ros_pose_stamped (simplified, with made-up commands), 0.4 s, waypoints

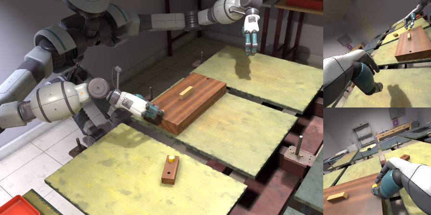R 743 -185 88, 27 73 -63, 94 -34 0, 7, tips 23 38 154, 24 75 155, 9 56 78. L 846 387 139, 15 -21 -97, -55 79 -26, 38, tips 21 -29 153, 30 -87 155, 6 -87 155. Base. Camera 1456 -950 863, -54 60 -59, 77 63 -7
right_pose: {position: {x: 0.7427, y: -0.1851, z: 0.0879}, orientation: {x: -0.738, y: -0.518, z: -0.353, w: 0.247}}
right_gripper: {position: 0.0071}
right_thumb: {thumb_x: 0.0232, thumb_y: 0.0381, thumb_z: 0.1535}
right_index: {index_x: 0.0237, index_y: 0.0752, index_z: 0.1552}
right_middle: {middle_x: 0.0085, middle_y: 0.0559, middle_z: 0.0784}
left_pose: {position: {x: 0.8464, y: 0.3874, z: 0.1390}, orientation: {x: -0.298, y: 0.946, z: -0.124, w: 0.041}}
left_gripper: {position: 0.0378}
left_thumb: {thumb_x: 0.0208, thumb_y: -0.0290, thumb_z: 0.1529}
left_index: {index_x: 0.0298, index_y: -0.0873, index_z: 0.1549}
left_middle: {middle_x: 0.0055, middle_y: -0.0872, middle_z: 0.1548}
base: {forward: 0.0000, left: 0.0000, turn_left: 0.000}

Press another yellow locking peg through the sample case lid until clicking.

right_pose: {position: {x: 0.7435, y: -0.2044, z: 0.1238}, orientation: {x: -0.743, y: -0.523, z: -0.343, w: 0.237}}
right_gripper: {position: 0.0203}
right_thumb: {thumb_x: 0.0216, thumb_y: 0.0282, thumb_z: 0.1536}
right_index: {index_x: 0.0225, index_y: 0.0871, index_z: 0.1553}
right_middle: {middle_x: 0.0086, middle_y: 0.0559, middle_z: 0.0858}
left_pose: {position: {x: 0.8462, y: 0.3874, z: 0.1388}, orientation: {x: -0.298, y: 0.946, z: -0.124, w: 0.041}}
left_thumb: {thumb_x: 0.0210, thumb_y: -0.0287, thumb_z: 0.1537}
left_index: {index_x: 0.0298, index_y: -0.0874, index_z: 0.1549}
left_middle: {middle_x: 0.0056, middle_y: -0.0878, middle_z: 0.1547}
